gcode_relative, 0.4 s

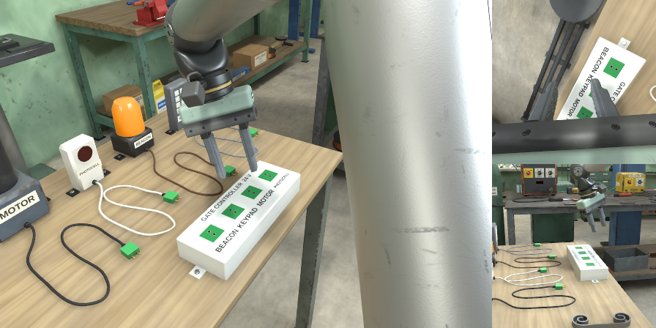R 401 -305 194, -33 5 -94, 82 50 -27, 43. Base. Camera 121 100 535, 45 -69 -56, -85 -53 -2

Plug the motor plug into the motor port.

G91 G1 X65.0 Y42.3 Z-30.5 A7.2 B4.3 C14.5 S43.3
